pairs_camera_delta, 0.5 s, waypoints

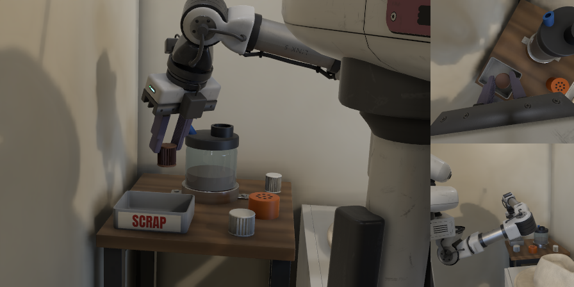R -79 -2 1060, -29 80 53, 80 -10 59, 31. Base. Camera 1221, 4 -97 -22

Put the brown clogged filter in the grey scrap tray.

position x=-17 y=+48 z=+1 rotation rx=-0.2 ry=-2.3 rz=-0.5 grip=-3 | base forward=+0 left=+0 turn_left=+0.0
